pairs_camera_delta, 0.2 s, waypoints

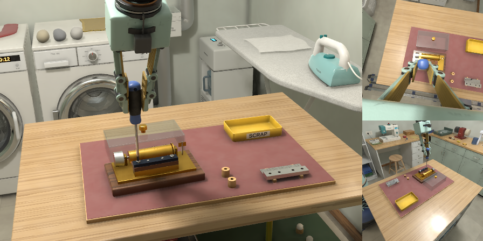R -104 -46 1112, -9 73 68, 96 -11 25, 31. Camera 652, -3 -91 -41

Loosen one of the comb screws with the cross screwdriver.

position x=+2 y=+1 z=+3 rotation rx=-0.3 ry=-13.3 rz=-7.1 grip=-31
